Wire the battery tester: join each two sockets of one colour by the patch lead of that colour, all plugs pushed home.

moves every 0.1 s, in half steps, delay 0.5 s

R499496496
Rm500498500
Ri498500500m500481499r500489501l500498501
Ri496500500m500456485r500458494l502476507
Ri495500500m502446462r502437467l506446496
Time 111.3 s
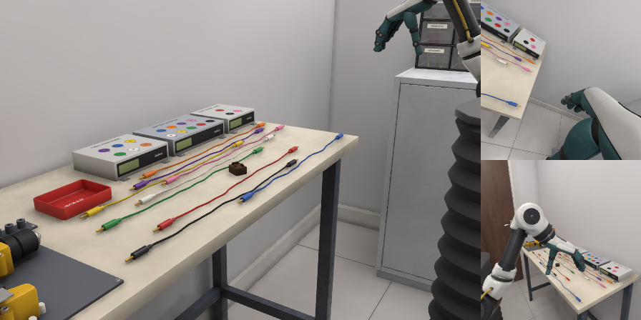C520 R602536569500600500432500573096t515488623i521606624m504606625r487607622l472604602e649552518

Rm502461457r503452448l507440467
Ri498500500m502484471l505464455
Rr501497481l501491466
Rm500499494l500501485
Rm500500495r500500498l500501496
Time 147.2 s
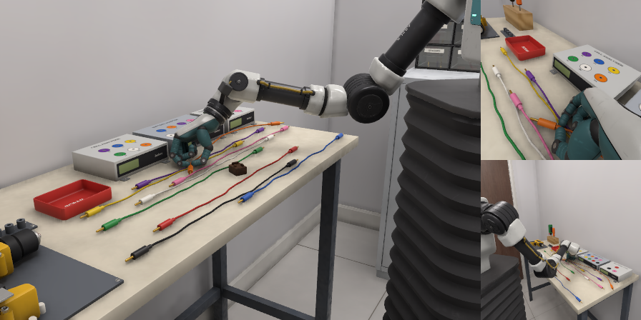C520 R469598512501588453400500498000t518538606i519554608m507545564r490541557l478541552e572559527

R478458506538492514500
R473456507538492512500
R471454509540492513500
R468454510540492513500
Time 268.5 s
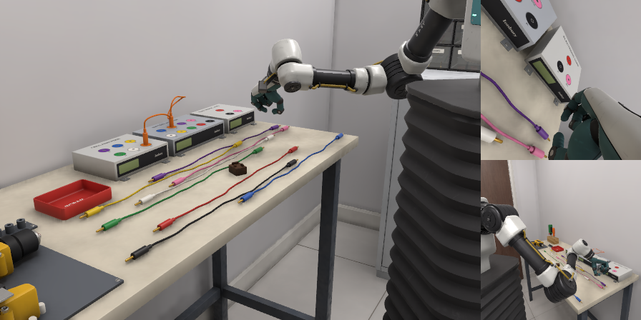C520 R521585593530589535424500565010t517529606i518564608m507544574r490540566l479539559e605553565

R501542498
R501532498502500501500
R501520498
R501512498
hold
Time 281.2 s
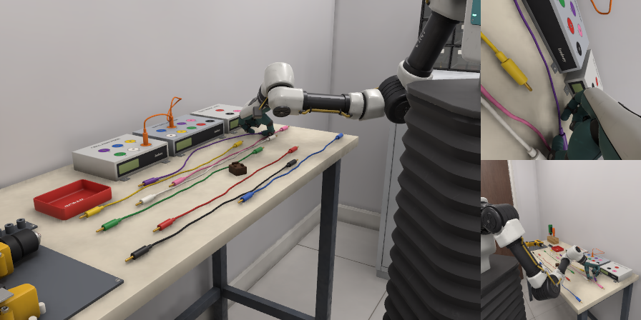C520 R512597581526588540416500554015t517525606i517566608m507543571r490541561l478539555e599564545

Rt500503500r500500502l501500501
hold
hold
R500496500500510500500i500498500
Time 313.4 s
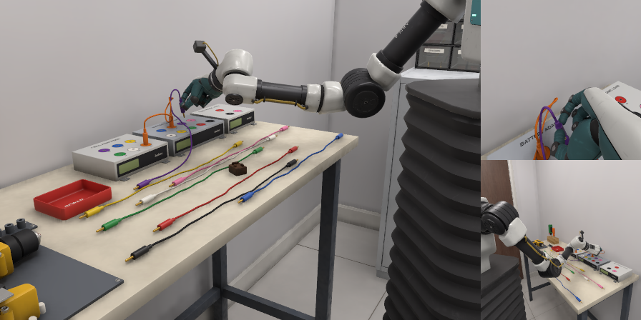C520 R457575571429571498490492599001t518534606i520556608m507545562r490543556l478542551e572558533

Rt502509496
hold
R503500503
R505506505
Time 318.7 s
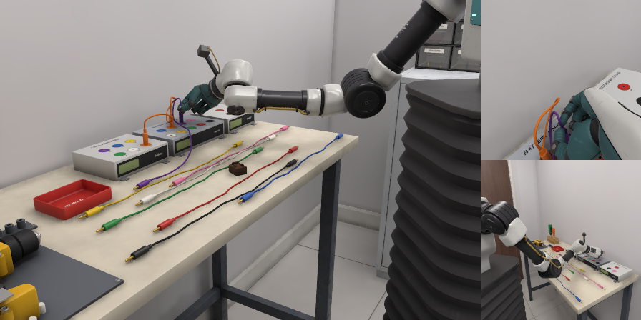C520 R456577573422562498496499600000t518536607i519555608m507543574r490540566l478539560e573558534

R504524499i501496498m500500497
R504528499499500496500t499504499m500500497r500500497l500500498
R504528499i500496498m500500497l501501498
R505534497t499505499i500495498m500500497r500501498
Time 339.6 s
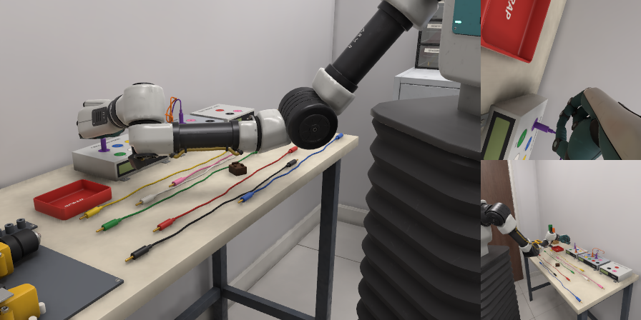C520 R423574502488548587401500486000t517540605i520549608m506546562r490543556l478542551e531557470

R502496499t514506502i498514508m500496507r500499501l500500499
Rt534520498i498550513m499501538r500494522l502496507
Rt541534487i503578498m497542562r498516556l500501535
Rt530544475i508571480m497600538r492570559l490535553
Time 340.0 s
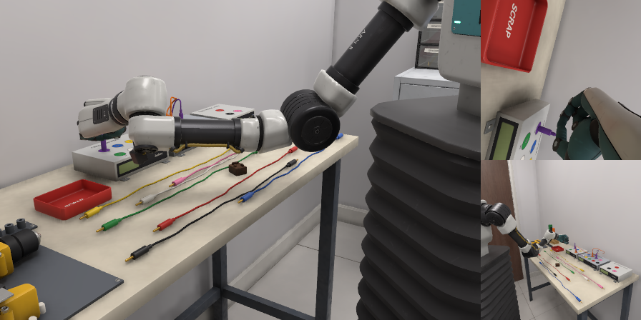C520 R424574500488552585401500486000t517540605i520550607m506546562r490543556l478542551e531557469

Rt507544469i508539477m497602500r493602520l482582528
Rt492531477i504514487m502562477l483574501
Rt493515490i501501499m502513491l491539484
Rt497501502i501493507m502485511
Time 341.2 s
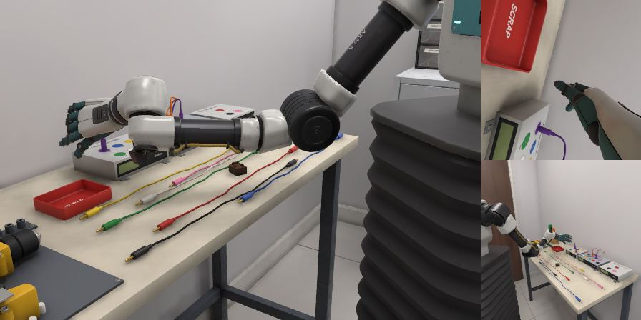C520 R424574500488552585401500486000t557591587i528627612m504576622r485596621l463599601e531557469

R510500486490500499500t500497499i500499500
R515504475482498497500
R517506465474498495500
R520508462470498494500
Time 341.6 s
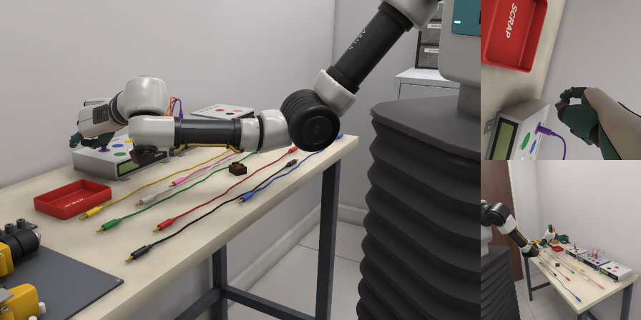C520 R424574500488552585401500486000t532583594i529612621m505540565r490537560l478537557e531557469

R521508460469498494500
R521510460469498494500
R521510460469498494500
R520510462470498494500
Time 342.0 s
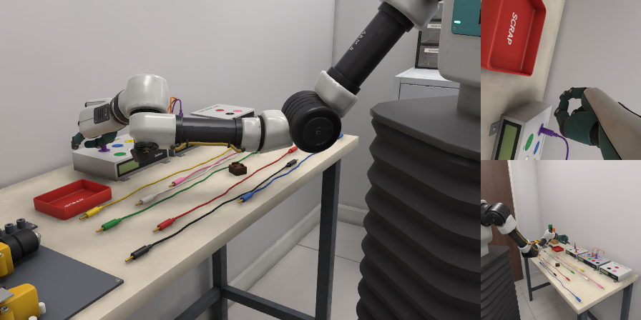C520 R425575498488557581401500486000t533578594i528610622m505540564r490538558l478537555e532558469

R520510462470498494500
R521510460468500496500
R521510460468500496500
R520510462469498494500
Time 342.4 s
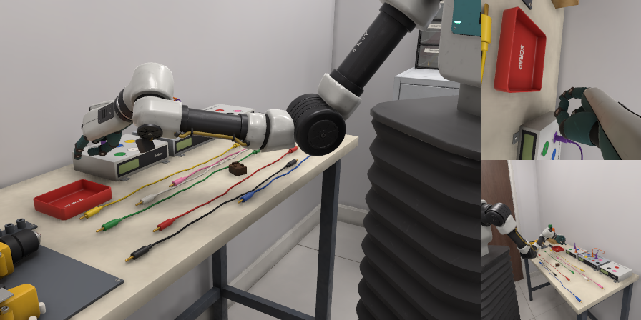C520 R429578490489573568401501484000t533578594i529610621m505540564r490538558l478537555e534559468

R520512462469498494500
R522512462469498494500
R522512462469498494500
R520510462469498494500
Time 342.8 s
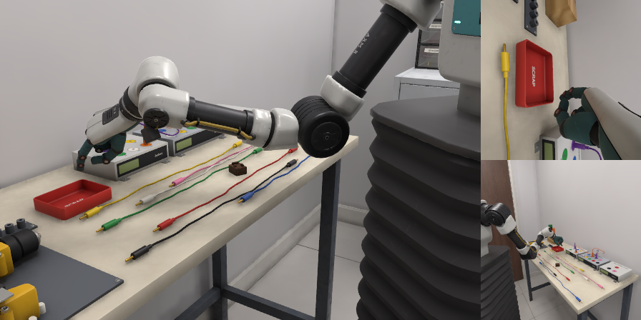C520 R432582482492585552402501483000t533578594i529610621m505540564r490538558l478537555e536560468

R520512462468498496500
R520512462470498496500
R519512466472498495500
R516512469476500496500
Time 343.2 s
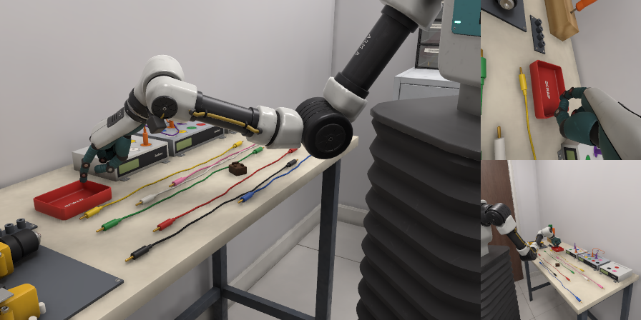C520 R436585473495594532402501481000t533578594i529610621m505540564r490538558l478537555e538561470

R511512482484500498500
R506514491492500498500
R502514499
R501512498
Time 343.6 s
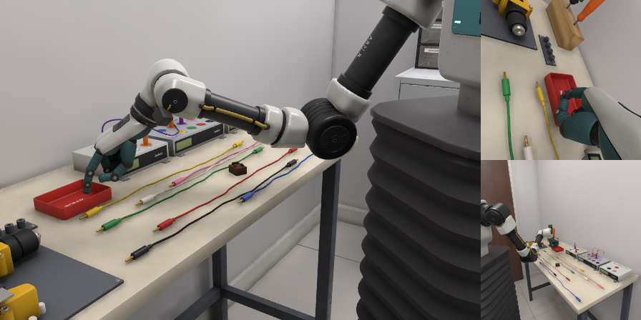C520 R440588465498599512402500480000t533578594i529610621m505540564r490538558l478537555e540563473

R502510499
R502510499
R502510499
R502506499
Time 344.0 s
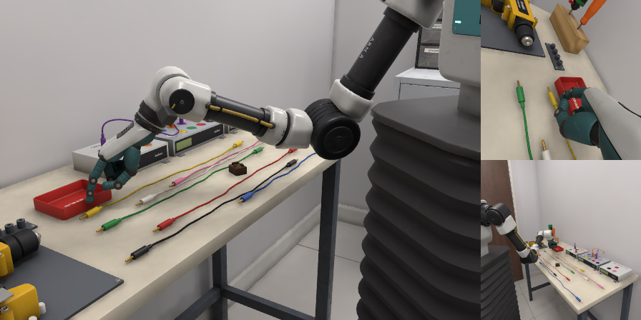C520 R442591461500600500402500479000t533578594i529610621m505540564r490538558l478537555e542563475

R502502499
hold
hold
R512496493
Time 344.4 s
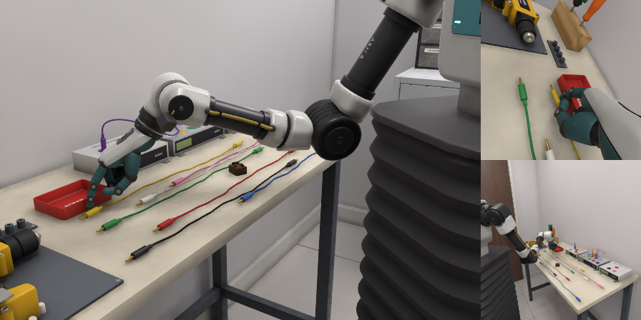C520 R442594461500600500402500479000t533578594i529610621m505540564r490538558l478537555e543564474

R522496487
R532496482
R534494480
R532494482
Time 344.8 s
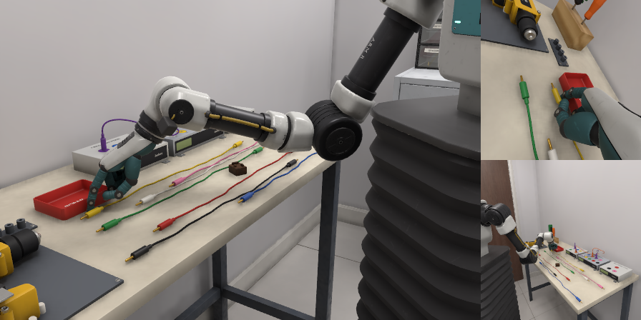C520 R442596461500600500402500480000t533578594i529610621m505540564r490538558l478537555e543564474

R526488486
R517472490
R508456494
R503442497
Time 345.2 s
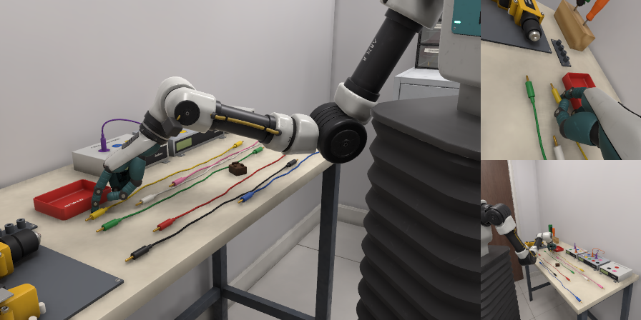C520 R445595459500600500402500480000t533578594i528610621m505540564r490538558l478537555e546565473

R501438498
R501434498
R502436499
R502440501
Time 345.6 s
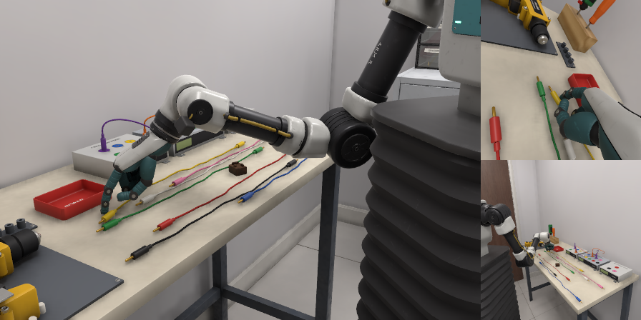C520 R450593456500600500402500480000t533578594i529610621m505540564r490538558l478537555e549567472

R502448501
R502466499
R502484499
hold
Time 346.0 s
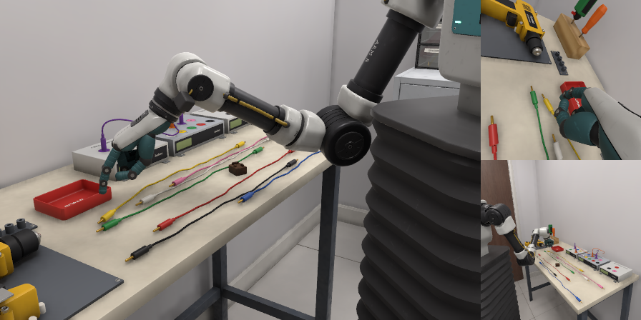C520 R450582456500600500402500480000t533578594i529610621m505540564r490538558l478537555e546566472

hold
hold
hold
hold
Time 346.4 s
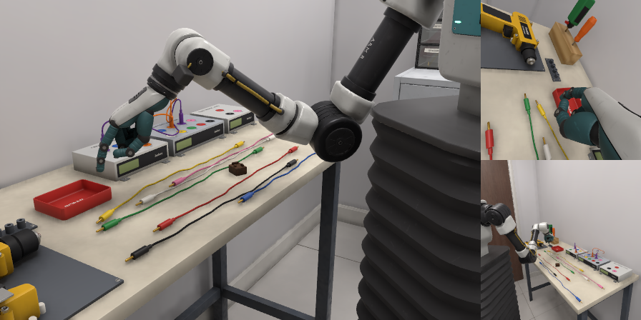C520 R450573456500600500402500480000t533578594i529610621m505540564r490538558l478537555e542564472

Rt499499503
Rt498486516i496499501m500501502r500500501
Rt494462528i492498502m501501505r500500502l500501501
Rt488425526i489496502m501502507r500500503l501500501
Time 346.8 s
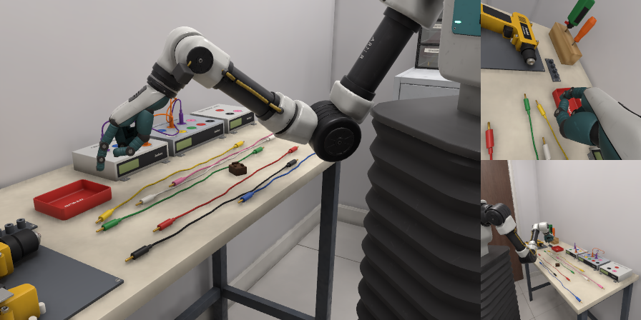C520 R450573456500600500402500480000t533578594i529610621m505540564r490538558l478537555e542564472

Rt487435515i491496502r500502506l501501504
Rt489456502m500502505
Rt493478496
Rt496488497
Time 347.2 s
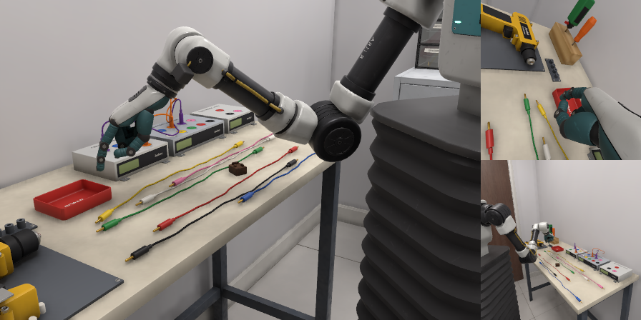C520 R450573456500600500402500480000t532574600i527610622m505540565r490538559l478537555e542564472

Rm500501501r500501501l500501501
Rt500497499
hold
R501498498t500512501i500488501l501500500
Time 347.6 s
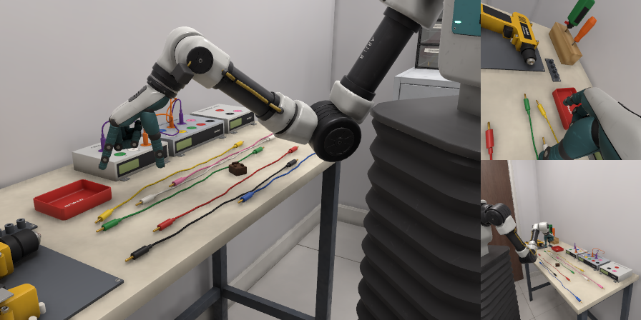C520 R450573456500600500402500480059t519500626i516605624m506542572r490539564l479538558e542564472

R497500495t500516500
R495502495498506501500t500514498i500488498
R493502496493518504500t500510492i500489488
R490504497490528506500t500512485i500488483
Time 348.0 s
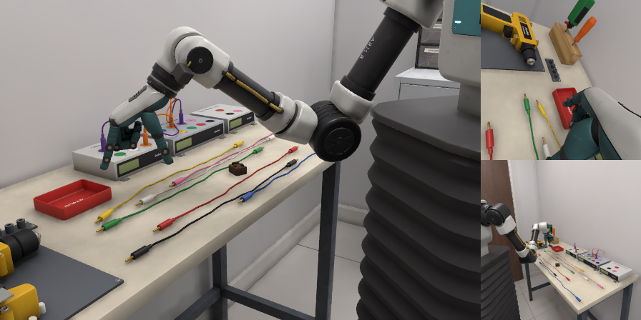C520 R450573456500600500402500480070t515489623i515604624m506544574r490540566l478539560e542564472

R491504496488534507500t501509486i501490486
R489506493486536507500t501511490i501490493
R487510493486536507500t501515496i501490498
R485510494486534507500t501512499i501490500
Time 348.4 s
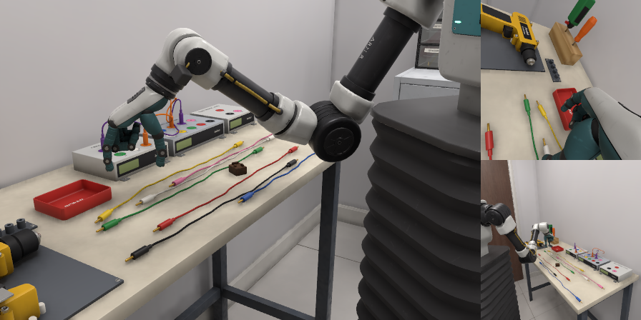C520 R450573456500600499402500481048t515504623i515590625m506544574r490540566l479539560e542564471

R485510494486536507500i500495500
R485510494486536507500t500499500i500499500
R484512492486536507500t500496499i501497499m500500499r500500499l500500499
R484510492486534507500t500499499i500498500m500499500r500499500l500499500
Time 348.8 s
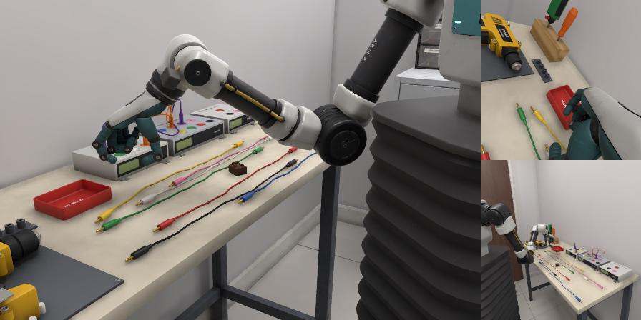C520 R447575455495600492400495502027t516517608i516575608m506544574r490540566l479539560e544565468

R486510492486534507500t500500499m500499500r500499500l501500500
R487508493486536507500t500505499i500496499m500500498r500500498l500501498
R489508493486536507500t500501500i500499500m500501500r500501500l500501500
R489508493486536507500t501504499i501496498m500501499r500501499l500500499
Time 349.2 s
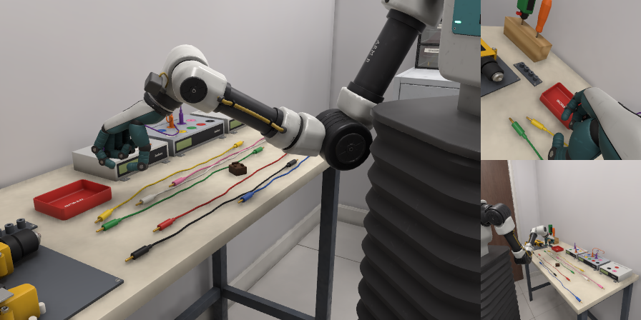C520 R443578454488598484404493526012t517528607i517566608m506544574r490540566l479539560e545565464

R491506494486536507500t501500501i500502501m500500502r500500501l500500501
R493504494486536507500t500500501m500500501r500500501
R493504494486536507500l500500501
R495504495486536507500
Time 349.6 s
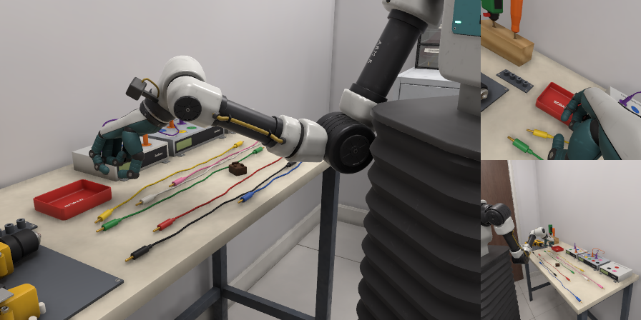C520 R440580452480595478413493549011t517528606i518564607m506543573r490540565l479539559e546565459

R497502497488534507500
R499500498490528506500
hold
R502496499498504501500
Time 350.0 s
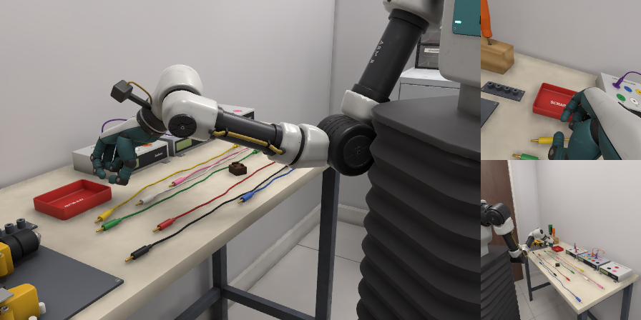C520 R437582451470592475428495569009t518530606i518564608m506543574r490540565l478539559e546565454

hold
hold
R504514499500502500500t499496500i499503500
R506532500
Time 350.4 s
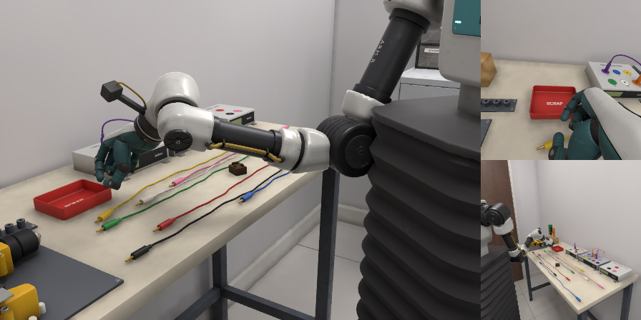C520 R436583450460588475445499584010t517529606i518564608m506544574r490540566l478539559e545564451

R507542498t500497500
R504540499499500502500
R502538499
R502536499
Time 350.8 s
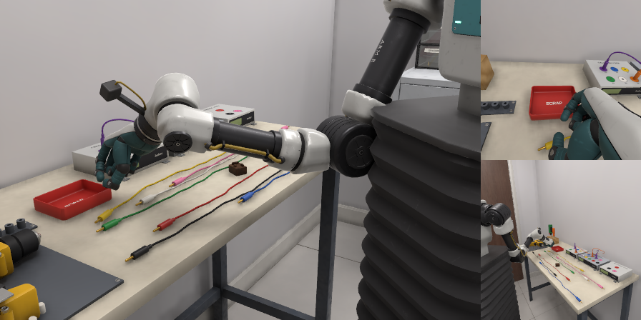C520 R436583450459588475447500585010t517529606i518564608m506544574r490540566l478539559e545564450

R502530499
R502524499
R505514497500496500500
R507508496500492500500
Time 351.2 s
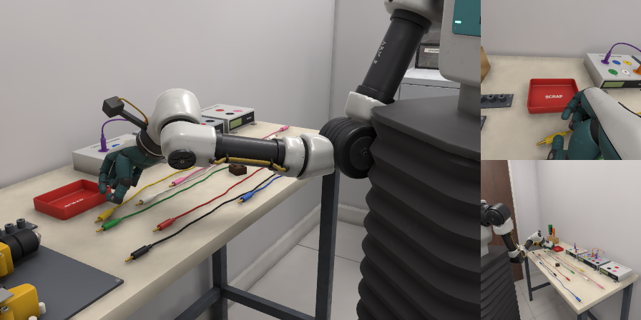C520 R436590450459588475448500585015t517526606i517567608m506544574r490540566l478539559e547565451

R507504496500480500500
R507500496500466500500
R507500496500458500500t499500500
R505498495500458500500
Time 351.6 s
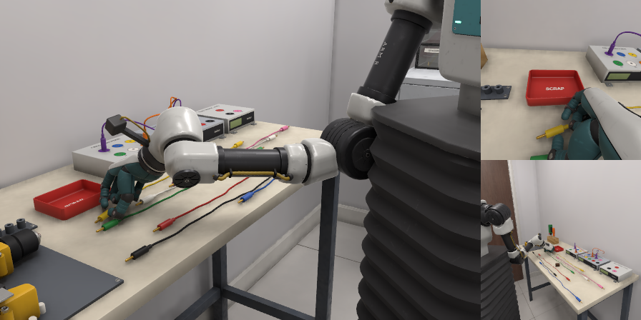C520 R436597450458587475448500585015t517526606i517567608m506544574r490540566l478539559e549566452

R505496497502458501500
R505496497502458501500
R505496495500458500500
R505496495499460502500
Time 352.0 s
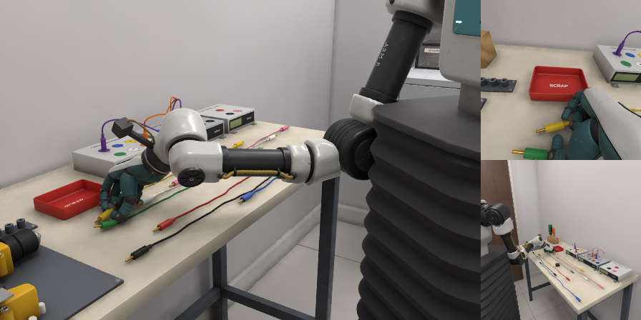C520 R437598450462587469437500578015t518526606i517567608m506544574r490540566l478539559e550567455

R505496497499462502500
R505496497500468500500
R502496499500480500500
R502496499
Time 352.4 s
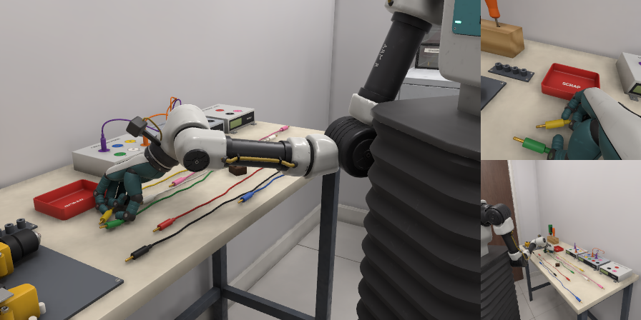C520 R438599449473588461418500557015t517526606i517567608m506544574r490540566l478539559e552568462

Rt499500501
hold
hold
hold
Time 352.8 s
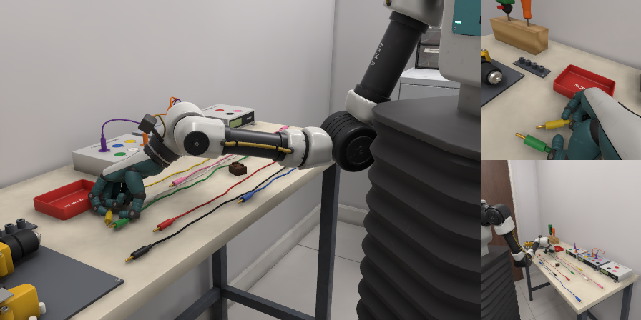C520 R439598448483588455406500535015t517526606i517568608m506544574r490540566l478539559e550567469

hold
R500498500500490500500
R498498499500480500500
R496496501500470500500t500500499
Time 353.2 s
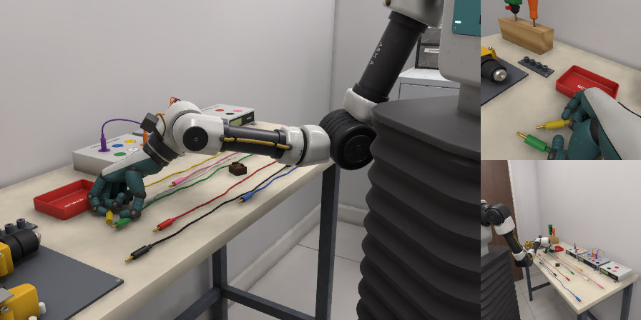C520 R439598448485588454405500531015t517526607i517567608m506544574r490540566l478539559e550567470

R494498500500468500500
R496498501500474500500
R498500499500484500500
R501500498t499500500i500501500
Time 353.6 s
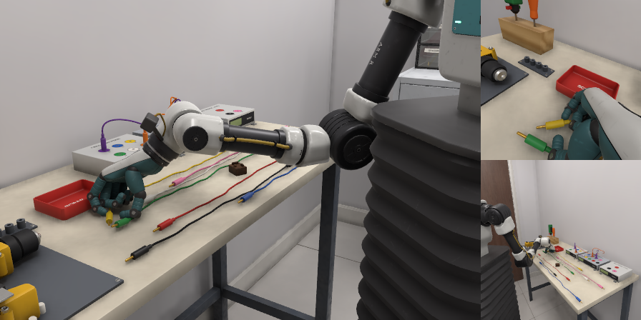C520 R439598448486587454404500530014t517526607i517567608m506544574r490540566l478539559e550567471

hold
hold
hold
hold
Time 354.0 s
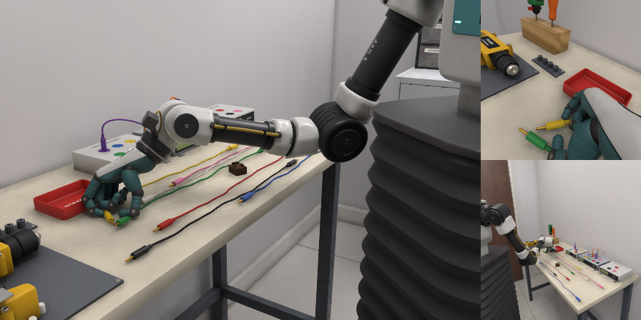C520 R438599448495588452401500511015t517526606i517567608m506544574r490540566l478539559e545565476

hold
R499496498500490500500
R495494497500480500500
R492494498500472500500r500499501
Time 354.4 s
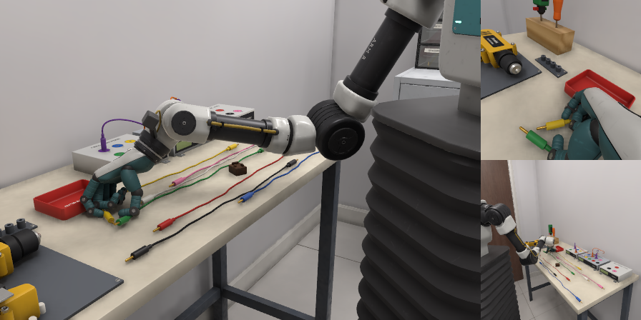C520 R438599448496588452400500508015t517526606i517568608m506544574r490540566l478539559e545564476

R492494498500472500500
R492494498499472502500r499500500
R494496498498474501500r500501499
R497496497498482499500l501500500
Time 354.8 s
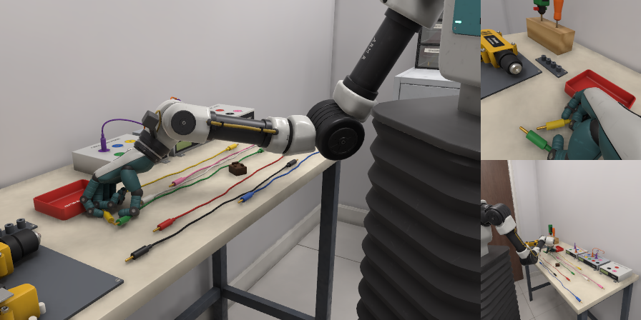C520 R438599448497588452400500506015t517526606i517568608m506544574r490540566l478539559e544564477

R501496498500492500500t500500501
Rt501500500l501499500
hold
hold
